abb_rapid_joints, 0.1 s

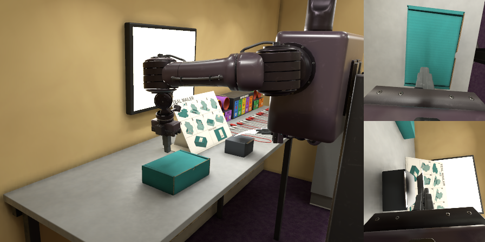R joints -14 75 -55 66 73 41 9, 400 -501 1048, 87 48 -5, 5 0 100, 0. L joints 84 15 -95 68 -75 1 54, 551 23 1058, 0 -14 -99, -100 0 0, 0. Torso joints 914. Base. Camera -175 902 1474, 58 -77 -25, -80 -61 3
T_ROB_R: MoveAbsJ [-13.9,74.5,-55.0,65.9,73.3,41.1,9.1], vmax, fine, tool0;
T_ROB_R: g_MoveTo 0.2;
T_ROB_L: MoveAbsJ [84.1,14.5,-95.2,68.5,-75.0,1.5,54.1], vmax, fine, tool0;
T_ROB_L: g_MoveTo 0.0;
Set_torso [914.4];
Set_base [0.0,0.0,0.0];

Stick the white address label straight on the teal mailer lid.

T_ROB_R: MoveAbsJ [-15.1,80.9,-57.5,78.9,70.6,34.2,1.6], vmax, fine, tool0;
T_ROB_R: g_MoveTo 0.0;
T_ROB_L: MoveAbsJ [84.1,14.5,-95.2,68.3,-75.0,1.5,54.0], vmax, fine, tool0;
T_ROB_L: g_MoveTo 0.4;
Set_base [0.0,0.1,0.0];
